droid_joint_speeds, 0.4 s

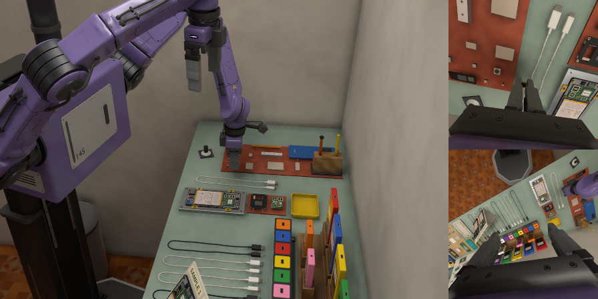R joints 143 -2 76 58 93 134 -169, 420 60 493, 0 0 -100, 0 100 0, 94. L joints 147 35 -6 125 -56 -34 -117, 382 345 49, 0 1 -100, 33 -95 -1, 10. Torso joints 748. Base. Camera 837 -819 955, -32 76 -56, 92 39 0

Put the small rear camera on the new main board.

[0.00, -0.01, 0.00, -0.01, 0.00, 0.00, -0.01, 0.00, -0.31, -0.44, 0.56, -0.10, 0.12, 0.01, 0.42, 0.93, 0.000, 0.000, 0.000, 0.000]
